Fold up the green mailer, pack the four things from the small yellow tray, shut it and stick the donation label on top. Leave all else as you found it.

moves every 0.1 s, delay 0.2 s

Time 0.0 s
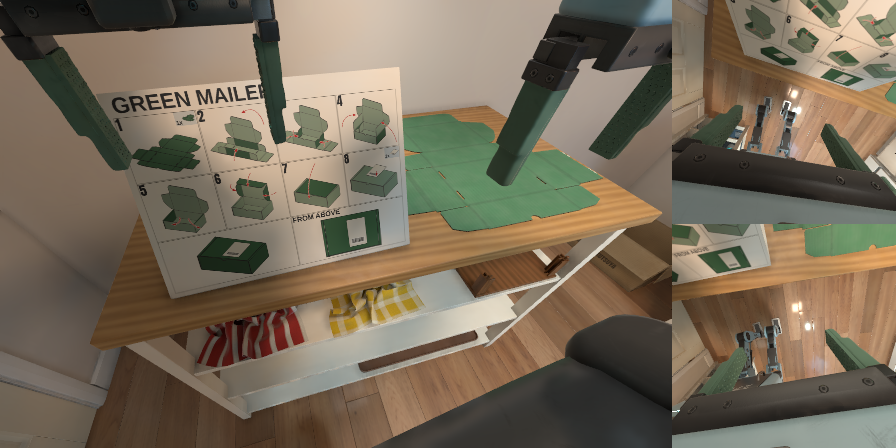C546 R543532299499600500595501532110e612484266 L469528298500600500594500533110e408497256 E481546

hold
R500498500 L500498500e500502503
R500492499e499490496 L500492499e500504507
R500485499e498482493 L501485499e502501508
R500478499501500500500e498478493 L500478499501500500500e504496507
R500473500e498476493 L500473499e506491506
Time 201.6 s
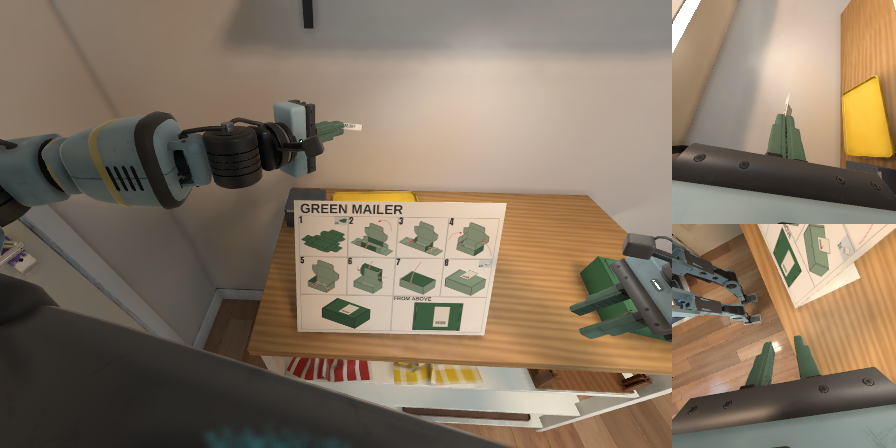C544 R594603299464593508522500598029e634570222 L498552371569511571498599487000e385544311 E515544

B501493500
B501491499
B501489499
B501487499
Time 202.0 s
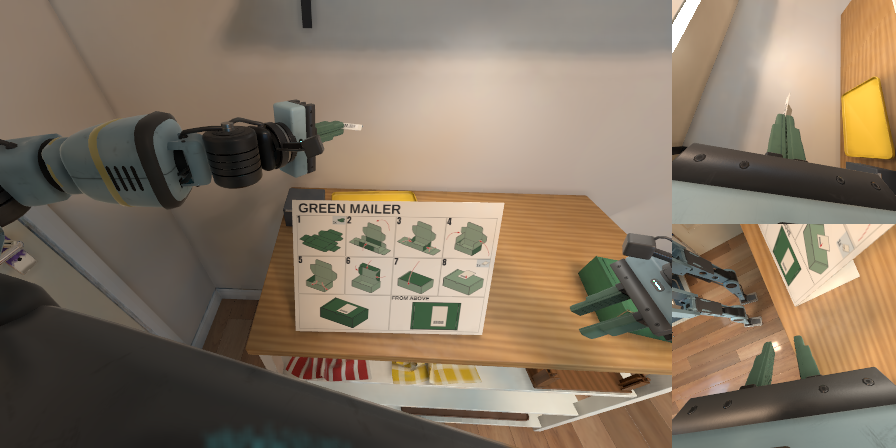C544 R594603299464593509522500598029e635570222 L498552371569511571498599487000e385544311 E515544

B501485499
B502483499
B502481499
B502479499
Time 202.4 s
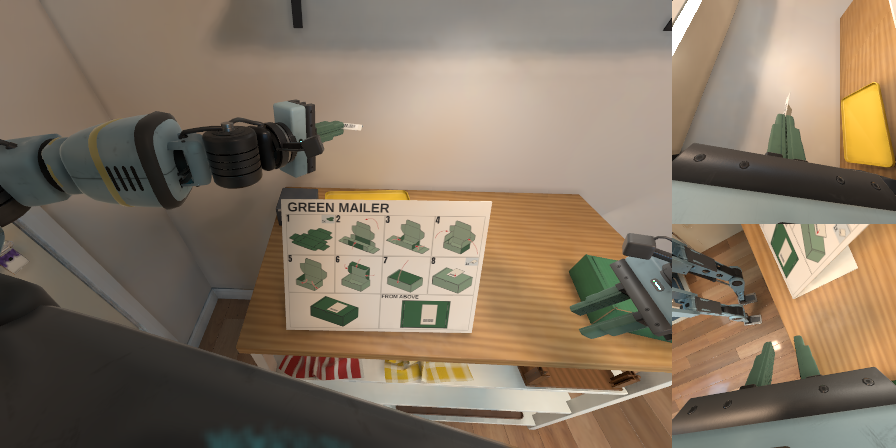C544 R594603299464593509522500598029e636570222 L498552371569511571498599487000e386544311 E515544

B502477499
B502475499
B502474499
B502472499
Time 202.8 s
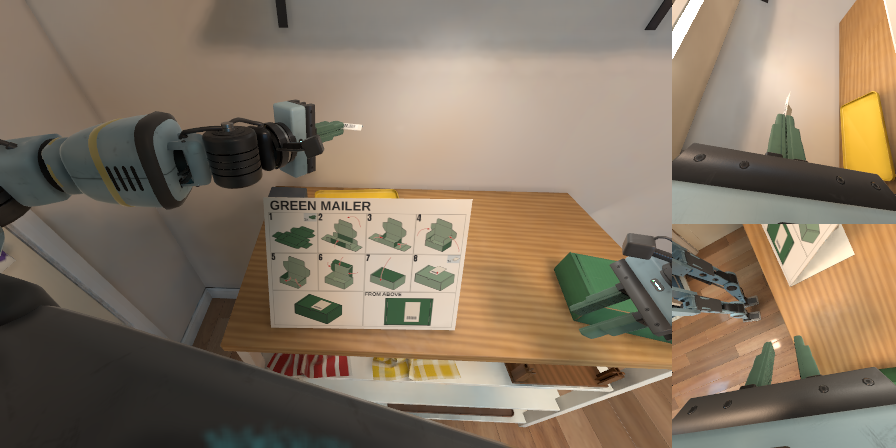C544 R594603299464593508522500598029e636570221 L498552371569511571498599487000e386544311 E515544

B503470498
B503469498
B503468498
B503466499
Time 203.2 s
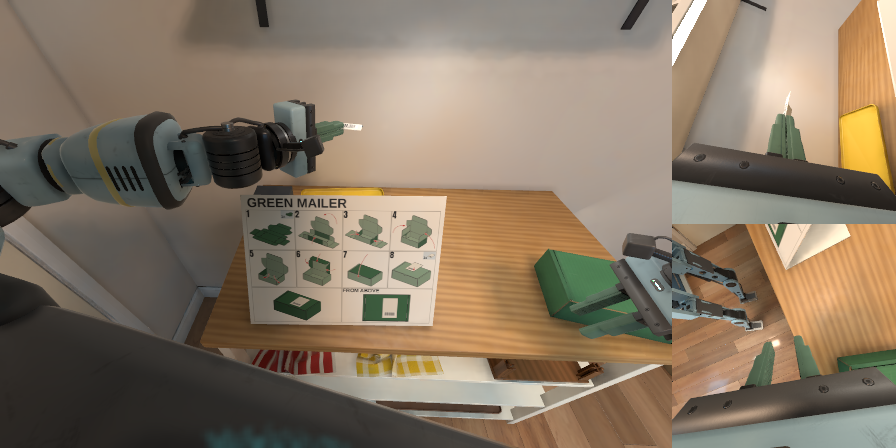C544 R594603299464593509522500598029e636570221 L498552371569511571498599487000e387544311 E515544

B503465498
B503464498
B503463498
B503462498
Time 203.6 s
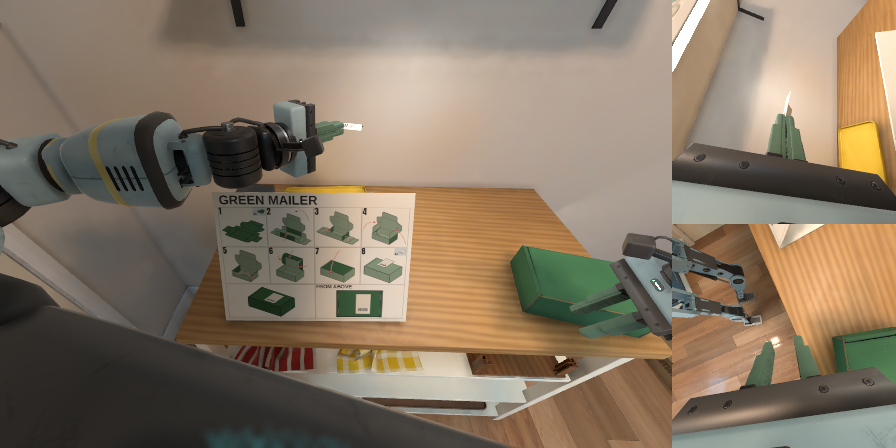C544 R594603299464593508522500598029e637570221 L498552371569511571498599487000e387544311 E515544

B503462498
B504461498
B504461498
B503461498
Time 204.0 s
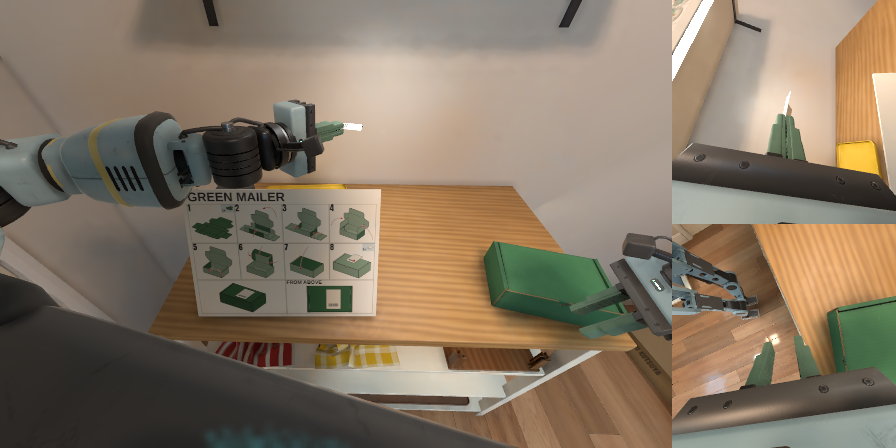C544 R594603299464593509522500598029e637570221 L498552371569511571498599487000e387544311 E515544

B503460498
B504460498
B504460498
B503460498
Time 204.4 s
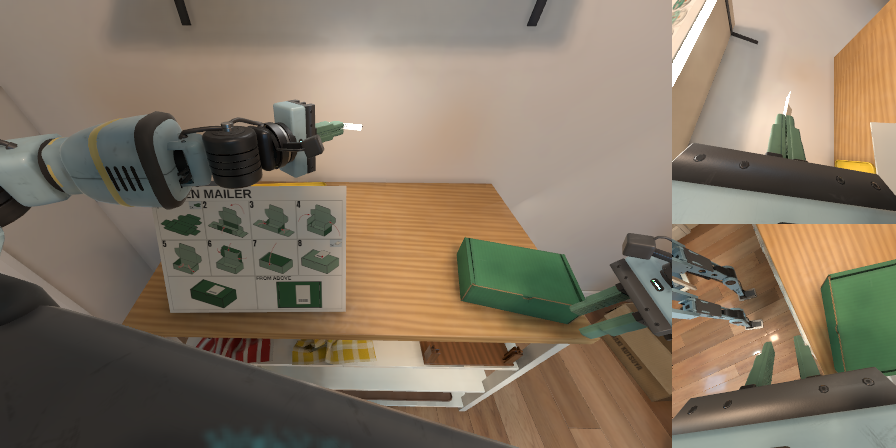C544 R594603299464593509522500598029e637570221 L498552371569511571498599487000e387544311 E515544

B503461498
B504461498
B504462498
B503462498
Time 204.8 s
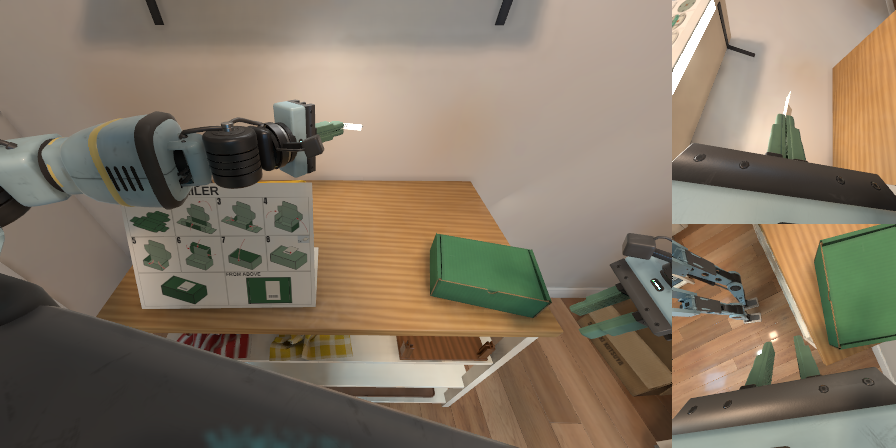C544 R594603299464593509522500598029e637570221 L498552371569511571498599487000e387544311 E515544

B503463498
B503464498
B503465498
B503466498
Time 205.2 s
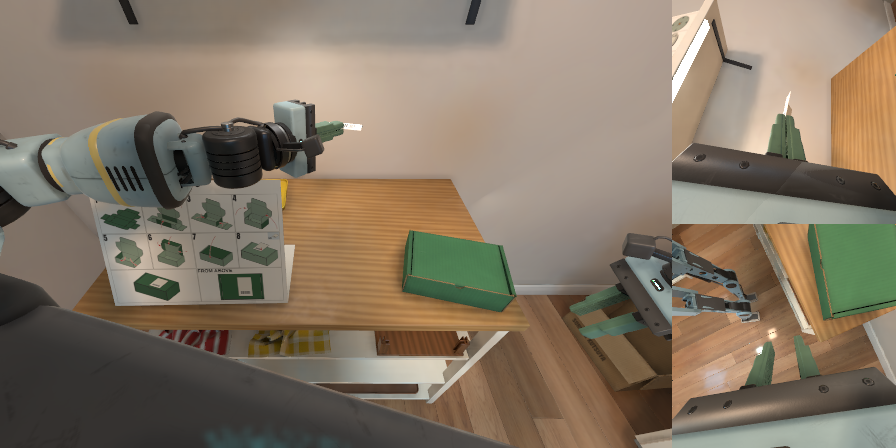C544 R594603299464593508522500598029e636570221 L498552371569511571498599487000e387544311 E515544

B503467498
B503469499
B503470499
B502472499
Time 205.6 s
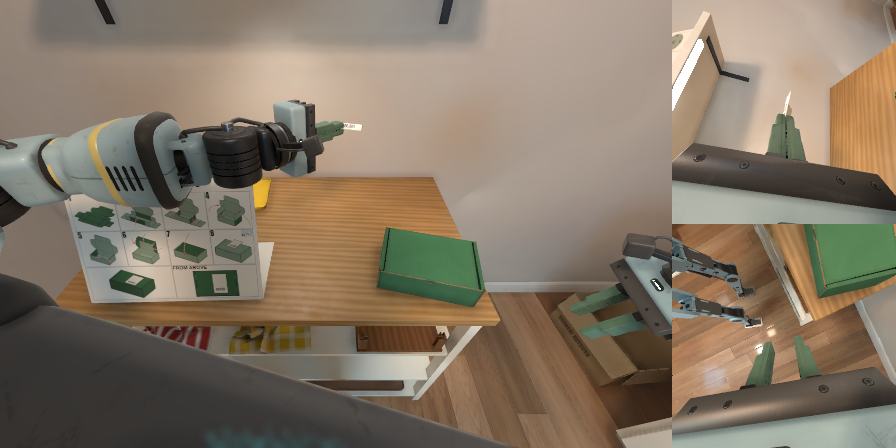C544 R594603299464593508522500598029e636570221 L498552371569511571498599487000e386544311 E515544

B502474498
B502475498
B502476499
B502478499
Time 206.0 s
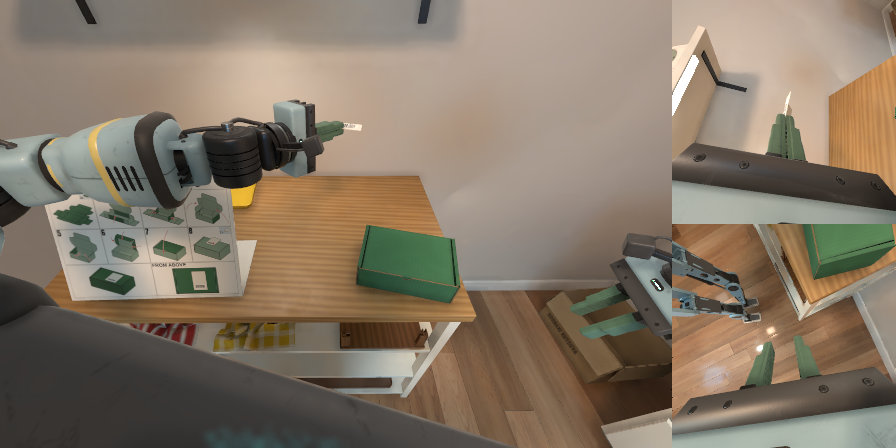C544 R594603299464593508522500598029e636570222 L498552371569511571498599487000e386544311 E515544

B502481499
B502483499
B501485499
B501487499
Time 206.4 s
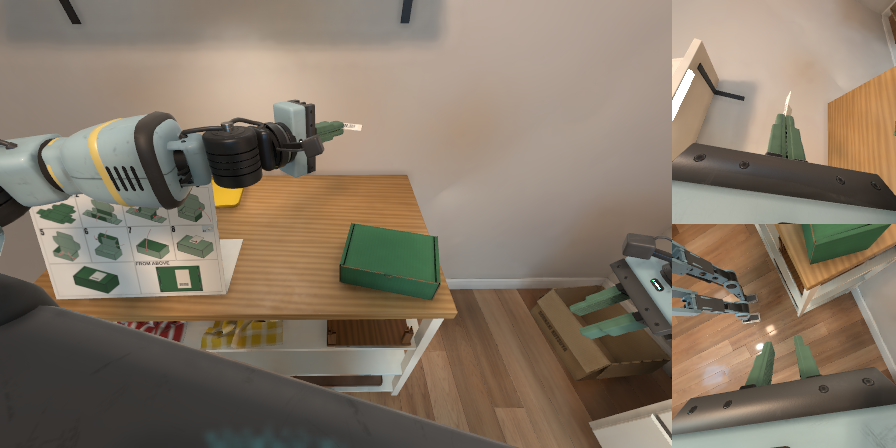C544 R594603299463593508522500598029e635570222 L498552371569511571498599487000e385544311 E515544

B501489500
B501491500
B501493500
B500495500
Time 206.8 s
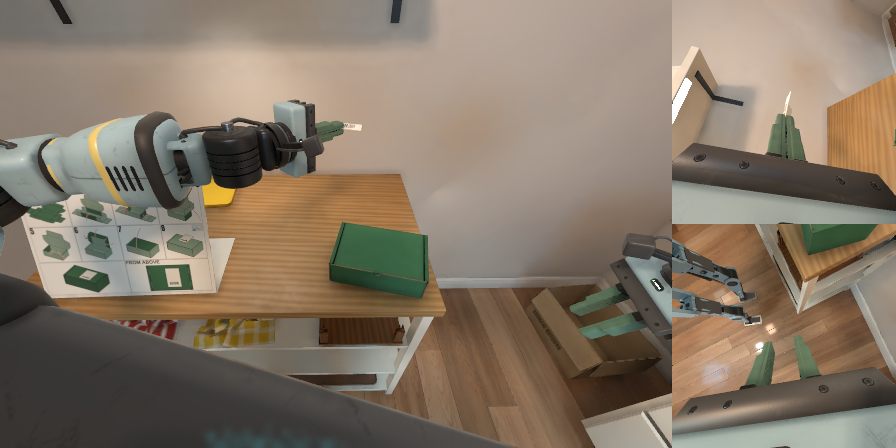C544 R594603299463593509522500598029e635570222 L498552371569511571498599487000e385544311 E515544

hold
hold
hold
hold
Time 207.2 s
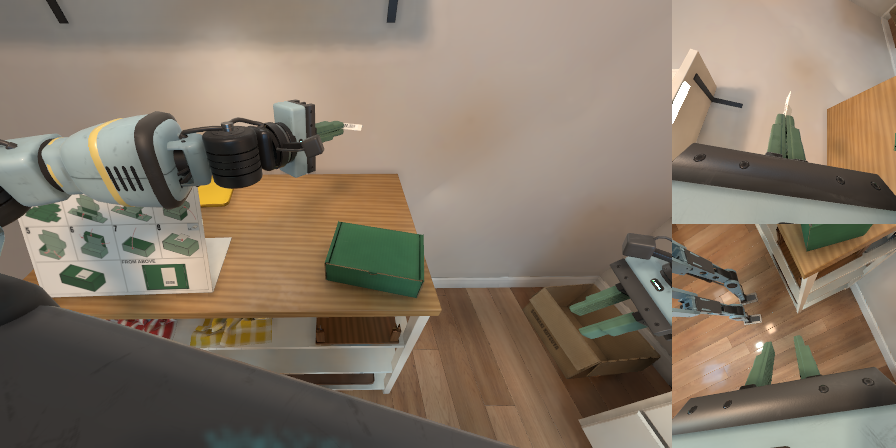C544 R594603299463593508522500598029e634570222 L498552371569511571498599487000e384544311 E515544

hold
hold
hold
hold
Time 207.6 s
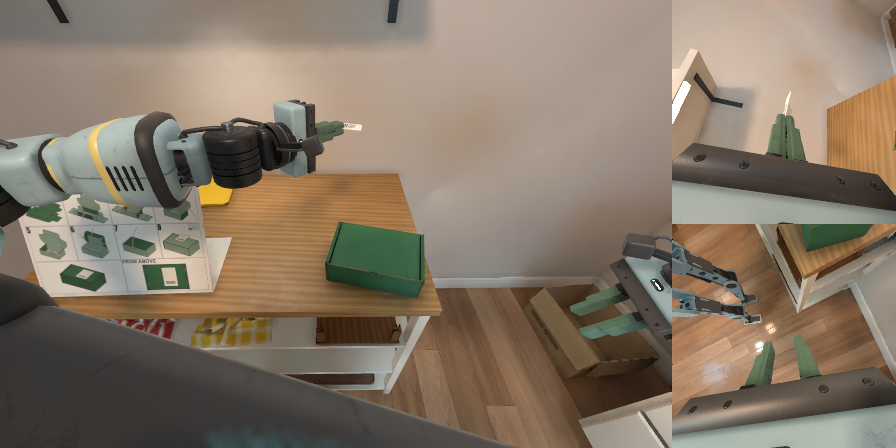C544 R594603299464593508522500598029e634570222 L498552371569511571498599487000e385544311 E515544

R487499516 L508517493
R473499533 L517533486500501500500
R467499541 L520542485500502500500
R466498542 L520541484
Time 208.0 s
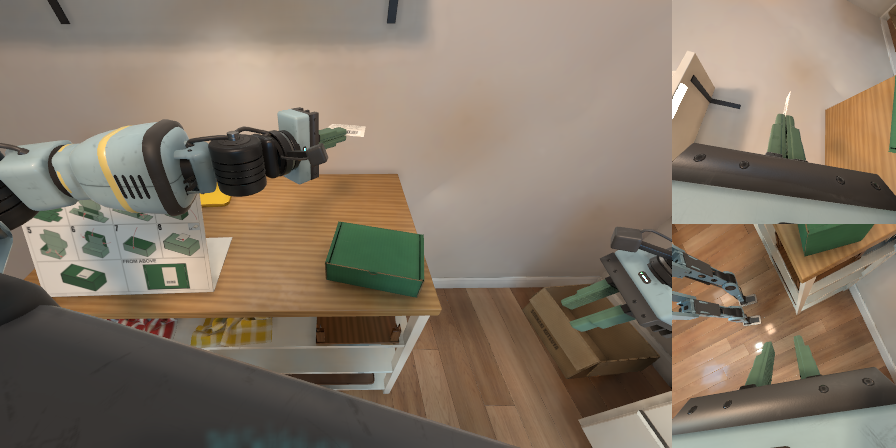C544 R588603306464593508522500598029e631574231 L501559368570512571497599486000e387549313 E515544

R465498541 L520542482500501500500e517527506
R466498540500501501500 L521542481500502500500
R467498541 L521541482
R466499542 L520543483500501500500
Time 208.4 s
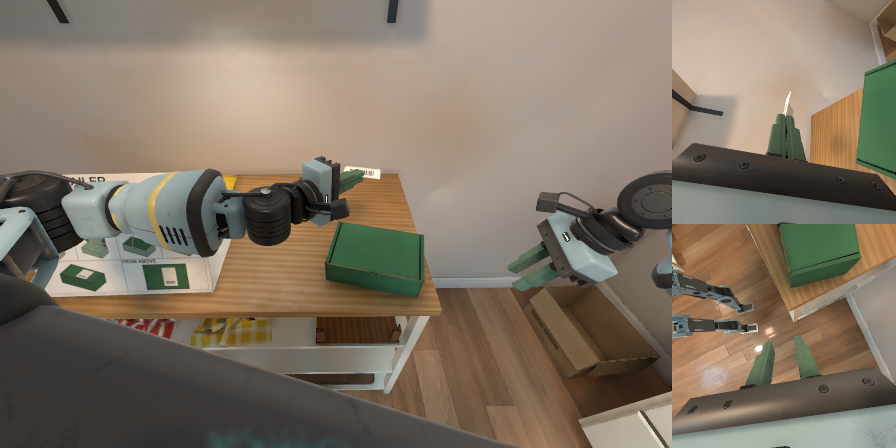C544 R573602325464593508522500598029e621578252 L511578361571511569498599487000e394562316 E515544

R466498542 L520542483500501500500
R466499541 L519542483500501501500e520528499
R465503540 L517542484499502501500e518525498
R466509537 L514541487498501500500e515524496
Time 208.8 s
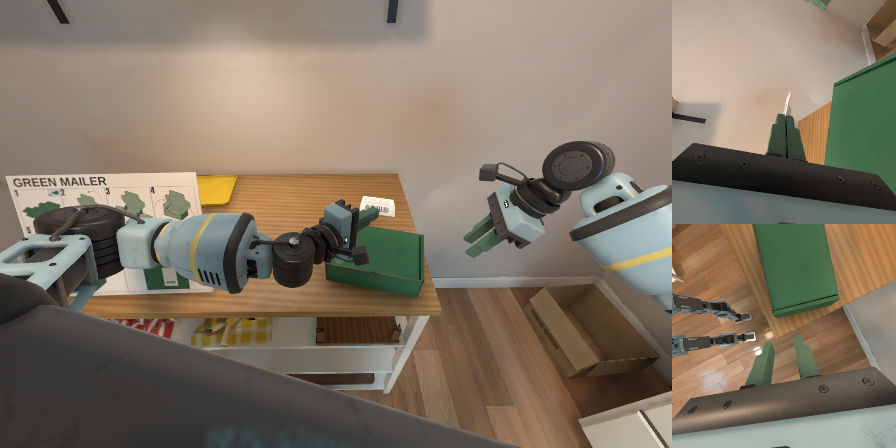C544 R558601343464593508522501597029e606576270 L519596353572511568497599487000e403576315 E515544

R470514530 L508539493497501501500
R476516523 L502533497496501501500
R487511512 L500519499
L500506499
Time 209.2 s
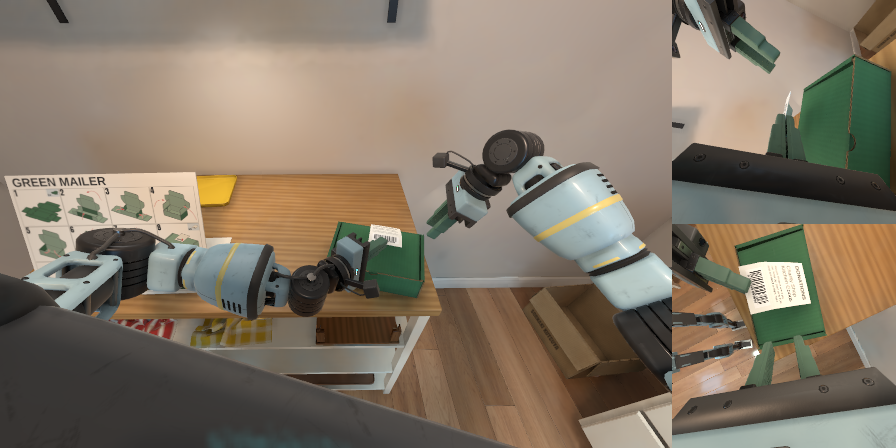C544 R545606356464593508522500597029e592574281 L523613350573515567496598482000e408585313 E515544

R501500500
hold
hold
hold
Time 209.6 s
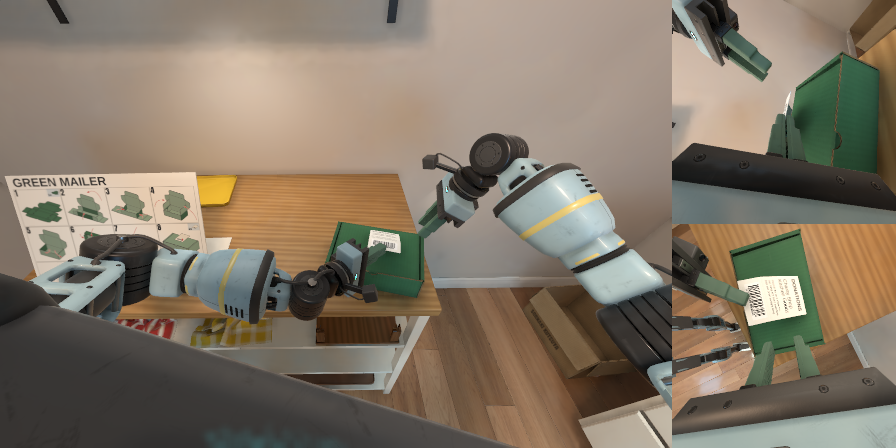C544 R544607357464593509523500597029e590575281 L523614349573515566496598482000e408585313 E515544

L500500501
L500500501
hold
hold
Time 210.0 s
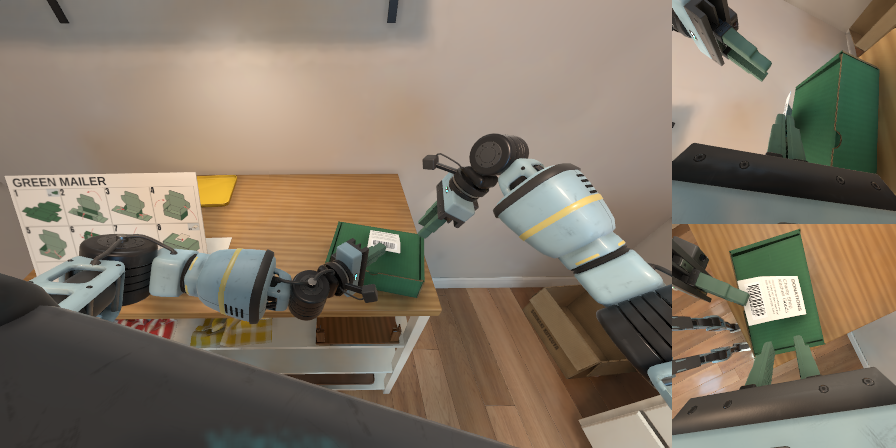C544 R544607357464593509523500597029e591575281 L523614350573516566496598482000e408585313 E515544

R487510508 L502505502498501501500
R474520515 L503510504495503501500
R467525518 L502514503492503502500
R468526517 L499514499491501503500
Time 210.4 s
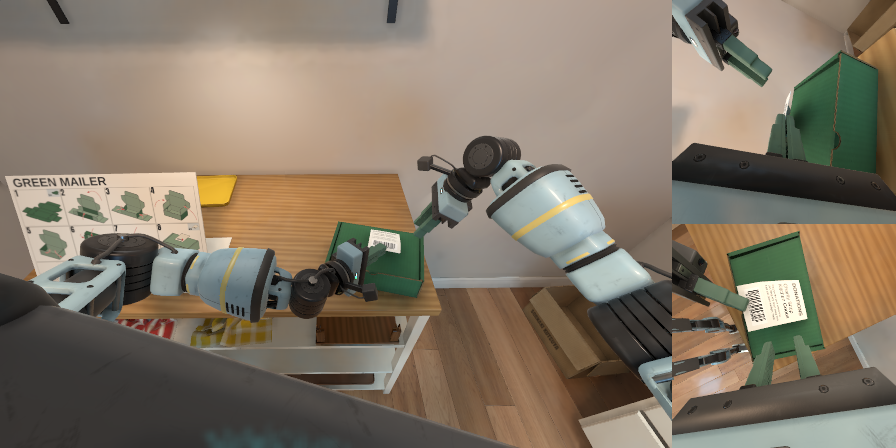C544 R538611360464593509523500597029e585575284 L524617351574518564495597478000e408585313 E515544

R475525511500500500500 L499514496490500503500
R483522505 L499513496491500502500
R492513502 L500510498493500502500
R498506501 L500507499495500502500
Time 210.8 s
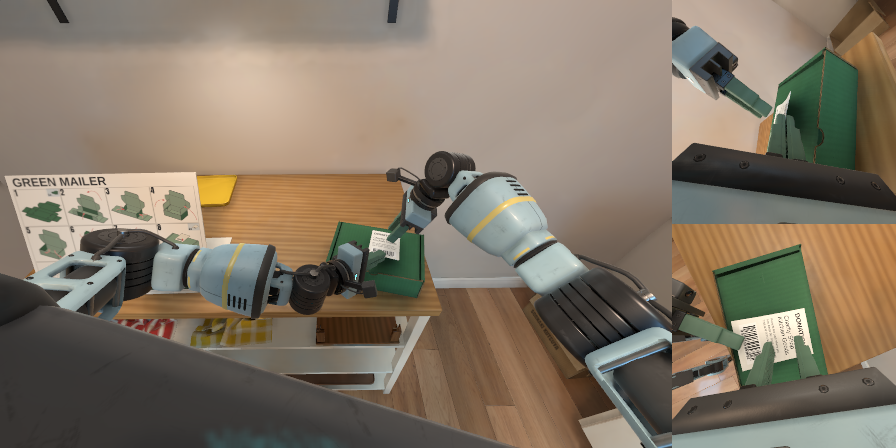C544 R527622365464593508522500597029e573576287 L524623350574530560491593465000e409583314 E515544

R500509500 L500503500
R500516499
R500515500
R500510501 L500500500
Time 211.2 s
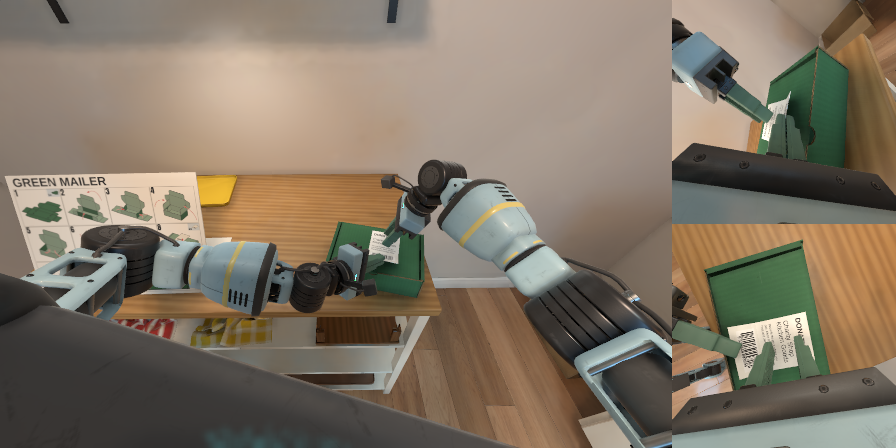C544 R527627365464593508522500597029e571578287 L524625349574534559489591461000e409583315 E515544

R499508500
R500509500
hold
hold
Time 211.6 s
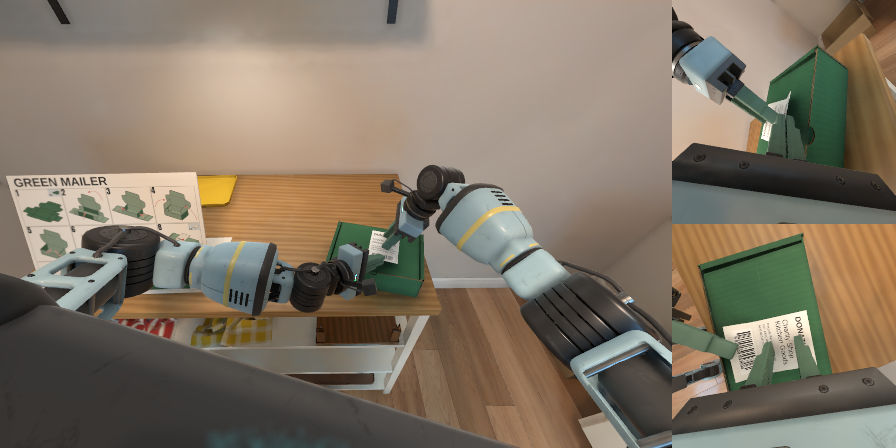C544 R527627366463593509522499597029e571578287 L524625350574534559489591461000e409583315 E515544

R500507500506500498500
R500506500512500497500 L500499500500500500514
R500506500509500498500 L500497500502500499500
L500494500505500499500
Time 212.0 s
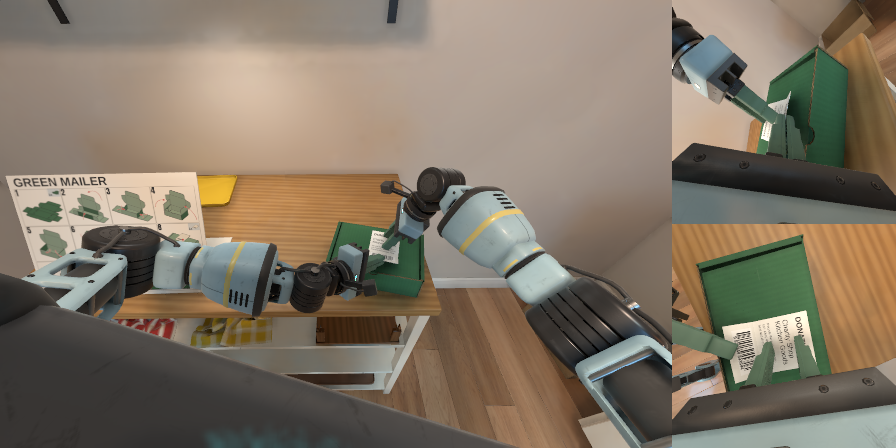C544 R527627366465592517522491597029e575581285 L524625350574533559489592461006e409583315 E515544

R500507500501500499500 L500494499505500499500
L499494500505500498500e498501499
L495496497505500498500
L489496492505500499500
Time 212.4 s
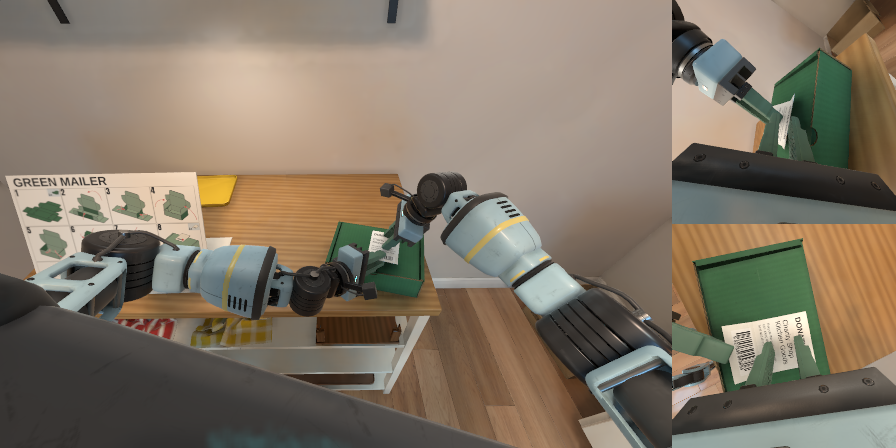C544 R527627365466592519522488597029e577582284 L524622349574528561491594468014e409584314 E515544

L478493487507500500500
L468490486508501501500
R500503500499500500500 L461488493504501507500
R500499499498500500500e501495502 L457486502499501512526
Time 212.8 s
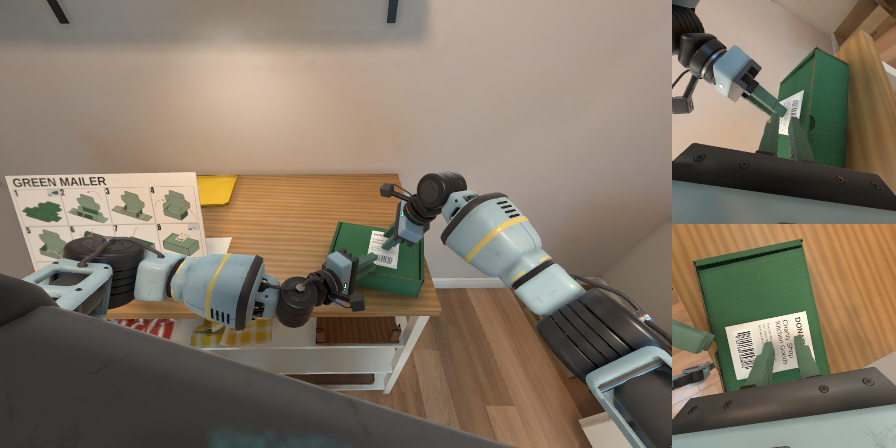C544 R527627365466592519522488597029e577582284 L514619344575521563491597477014e399584310 E515544

R498493493498500500500 L461486507497501513500
R497487486499500500500 L469489505497501511500
R496492478499500500500 L483494502498501507500
R495501476 Le497490501
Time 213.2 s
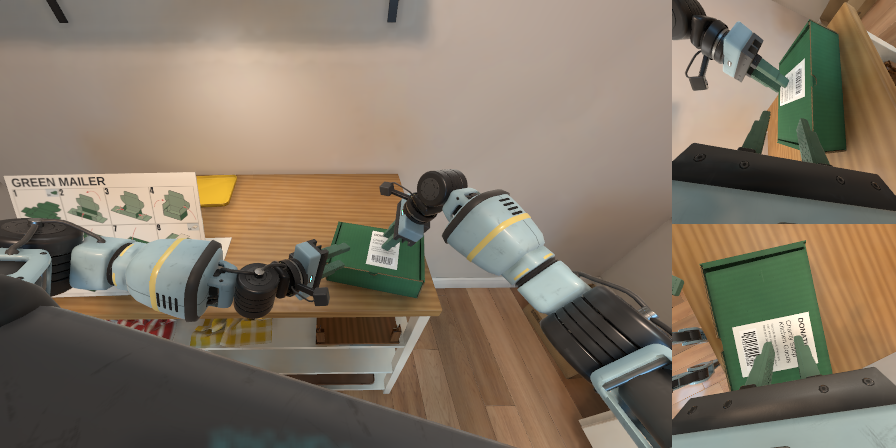C544 R526624362466592517522490597029e579581283 L498614345570536561474593476040e385569308 E515544

R497511485
R499515495
R499512499
R499506500
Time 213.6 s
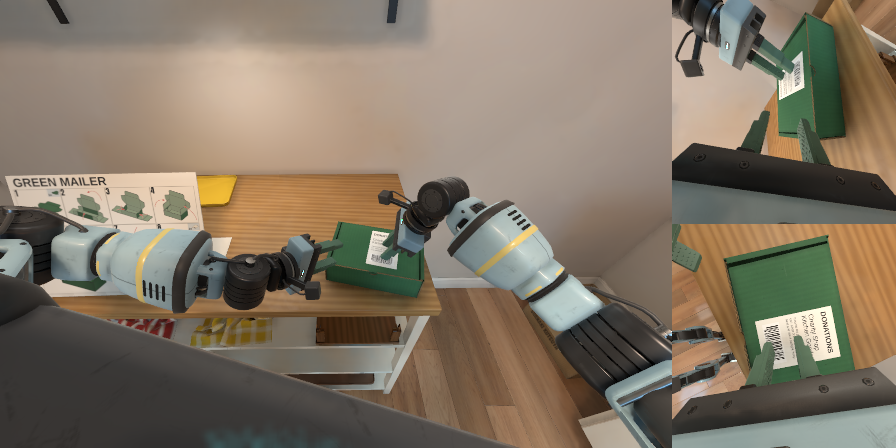C544 R525627355466592517522491597029e583586279 L497613345570538561472593475040e385567308 E515544

hold
hold
R500504500
hold
hold
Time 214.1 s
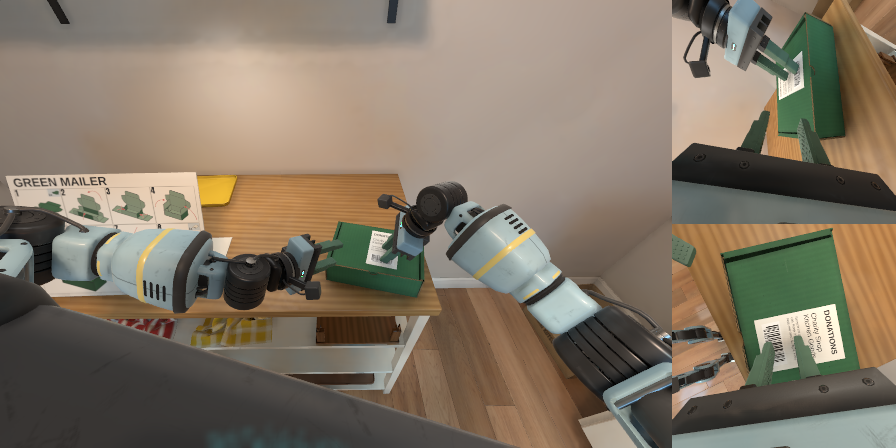C544 R525628356465592516522491597029e582586280 L497614345570538561472593475040e385567308 E515544

hold
hold
L500501501
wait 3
R500498500 L484487500
R501491499 L469475500
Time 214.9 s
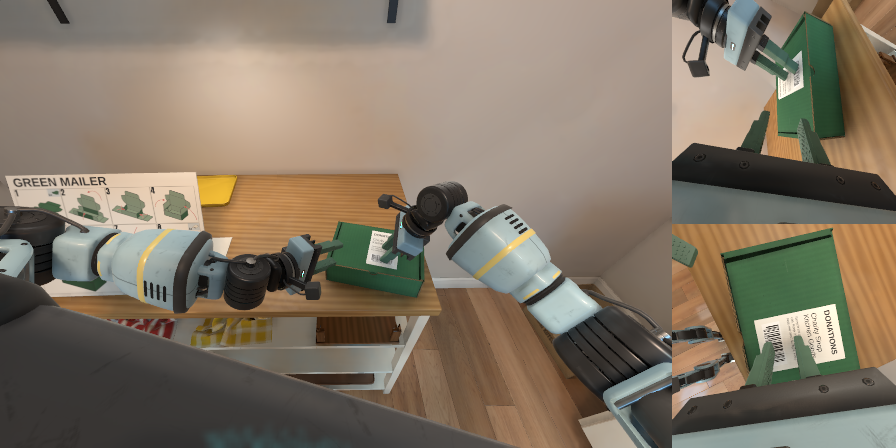C544 R525628356465592516522491597029e582586280 L497614345570538561472593475040e385567308 E515544

R505475498 L466473500
R511464495500500500511 L473479499
R521466489498500501500 L486488500
R529473482497500501514 L496496500
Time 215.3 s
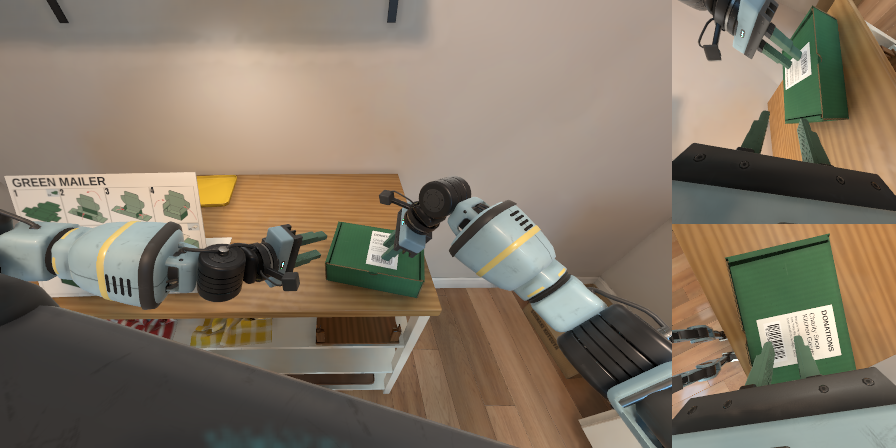C544 R526620355466592517522491597030e586583280 L485605345570538561471593475040e373558299 E515544

R533476479497500501500
R533477477497500501511
R533478476497500500500
R532480477496499500508
